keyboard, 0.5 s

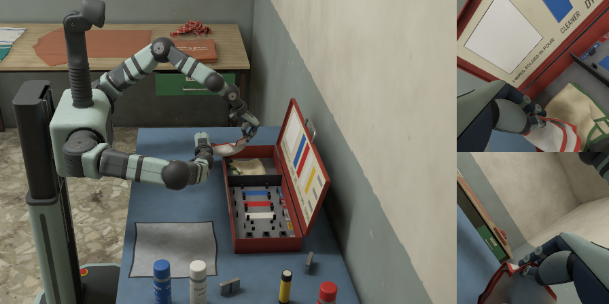R -74 1028 1752, 4 66 75, -14 -74 66, 0, tips 12 33 105, 21 39 105, 3 42 106, -11 39 103. L 100 993 1742, -14 99 -4, -97 -14 -21, 0, tips 9 -31 105, 19 -37 104, 3 -41 107, -11 -38 102. Base. Camera 1132, 1 52 86, 100 -3 0

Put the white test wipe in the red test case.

R> d1 f11 s7 k2 L> f5
